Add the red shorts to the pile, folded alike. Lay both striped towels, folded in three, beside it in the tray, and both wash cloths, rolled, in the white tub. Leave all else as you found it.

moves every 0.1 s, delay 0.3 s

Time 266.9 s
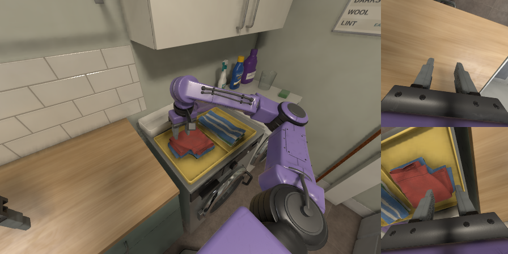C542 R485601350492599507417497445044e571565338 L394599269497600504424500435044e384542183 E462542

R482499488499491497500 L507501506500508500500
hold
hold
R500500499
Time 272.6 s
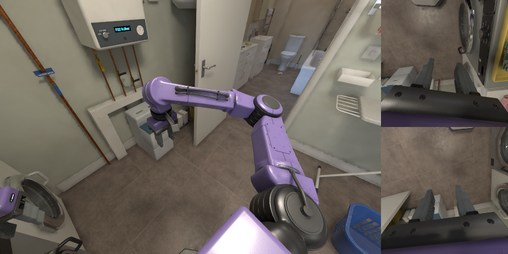C542 R474600343497600503429501429044e557563342 L398599272497600504414499449044e383541188 E462542

B548501514
B552501515
B557501515
B561501517
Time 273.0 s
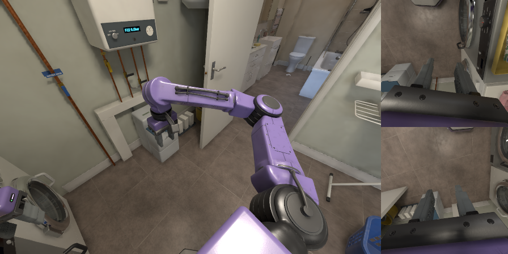C542 R474600343498600503429501429044e559563340 L398599272497600504414499449044e385541186 E462542

B565501518
B568501519
L499500500 B571501521
B573502521
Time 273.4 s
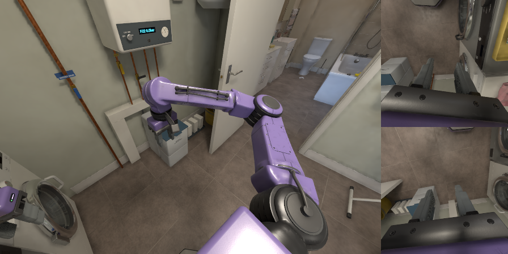C542 R474600343498600503429501429044e560563339 L398599272497600504414499449044e385541186 E462542

R499500500 B574502522
B576502521
B577502520
B577502521
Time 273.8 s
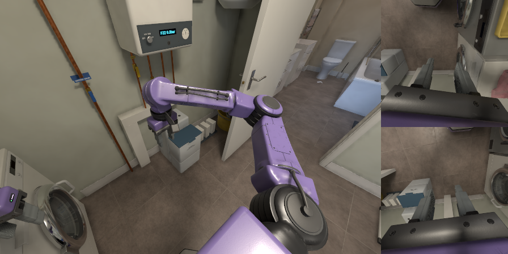C542 R474601343498600503429501429044e557563342 L398599272497600504414499449044e383541187 E462542

B576502521
B575502521
B574502521
B572501520
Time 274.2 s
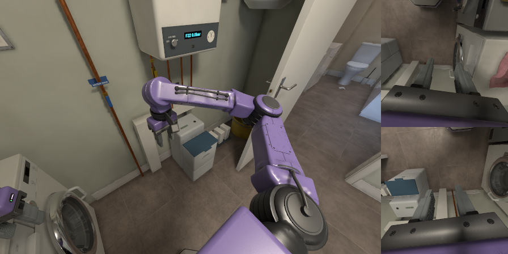C542 R474601343498600503429501429044e557563341 L398599272497600504414499449044e384541187 E462542

B570501519
R501500500 L501500500 B567501519
R501500499 L501500499 B563501519
B559501517
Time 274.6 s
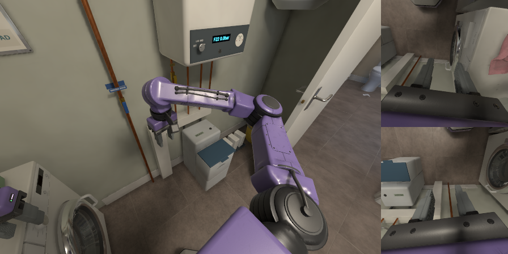C542 R474601343498600503429501429044e560563338 L398599272497600504414499449044e386541185 E462542

B555501516
R501499499 B551501514
B546501512
B540501511
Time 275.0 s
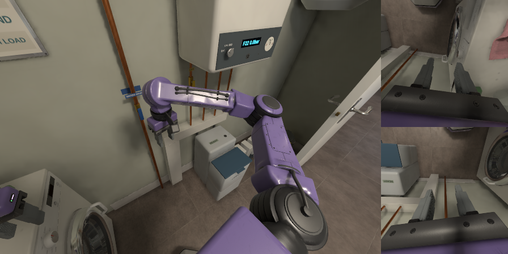C542 R474601343498600503429501429044e557563342 L398599272497600504414499449044e384541187 E462542

B534501509
L501499499 B528500507
B522500505
B516500505
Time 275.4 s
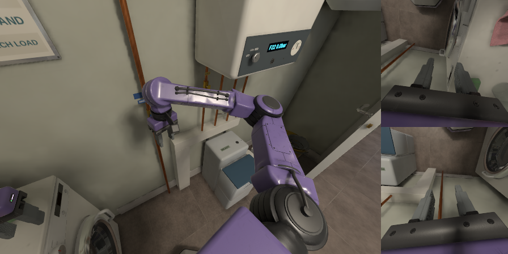C542 R474601343498600503429501429044e558563341 L398599272497600504414499449044e384541187 E462542

B510500505
hold
B501500507
B500500514
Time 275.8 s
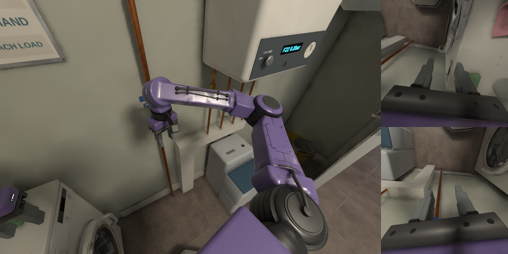C542 R474601343498600503429501429044e558563341 L398599272497600504414499449044e384540187 E462542

B500500524
B500500532
R498500500 L499500499 B500500540
B500500547
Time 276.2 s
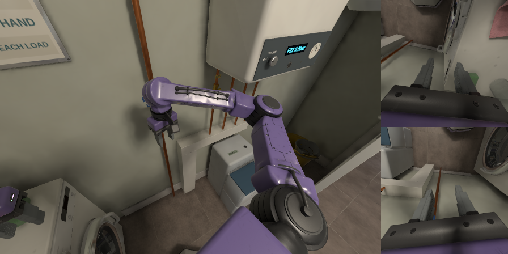C542 R474601343497600503429500429044e557563342 L398599272497600504414499449044e383540187 E462542

R499500499 L500499498 B500500554
B500500561
R499500499 L499500499 B500500567
B500500572
